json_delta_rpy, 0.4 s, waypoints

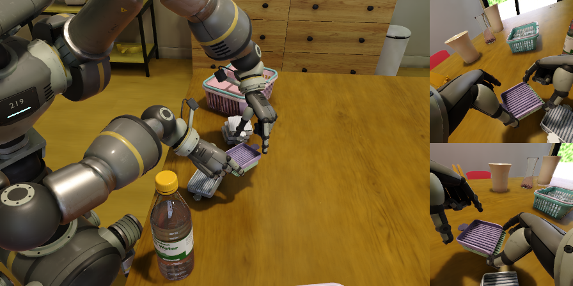R 556 277 94, 9 62 -78, 99 -15 0, 41, tips 13 3 104, 13 75 105, 5 38 52, -9 36 47, -18 35 42. L 568 345 132, -6 -32 -95, -99 15 1, 52, tips 13 5 105, 13 -83 106, 5 -37 61, -8 -34 53, -19 -33 47. Camera 899 -215 626, -49 62 -61, 79 62 0

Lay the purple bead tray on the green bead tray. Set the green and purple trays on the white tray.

{"right": {"position": {"x": -1.4, "y": -2.2, "z": -0.5}, "rotation": {"roll": 0.0, "pitch": 0.0, "yaw": 0.7}, "grip": 0.32, "thumb": {"thumb_x": 0.2, "thumb_y": 12.9, "thumb_z": -0.4}, "index": {"index_x": 0.3, "index_y": -12.6, "index_z": -0.2}, "middle": {"middle_x": 0.0, "middle_y": -0.5, "middle_z": 0.7}, "ring": {"ring_x": -0.2, "ring_y": 0.2, "ring_z": -0.3}, "little": {"little_x": 0.6, "little_y": -0.9, "little_z": 0.8}}, "left": {"position": {"x": 8.0, "y": 53.9, "z": 33.8}, "grip": 0.63, "thumb": {"thumb_x": 0.2, "thumb_y": -1.0, "thumb_z": 0.1}, "index": {"index_x": -0.4, "index_y": 0.5, "index_z": 0.0}, "middle": {"middle_x": 0.0, "middle_y": -0.1, "middle_z": 0.3}, "ring": {"ring_x": 0.0, "ring_y": -0.5, "ring_z": 2.1}, "little": {"little_x": 1.0, "little_y": 0.7, "little_z": 1.8}}}
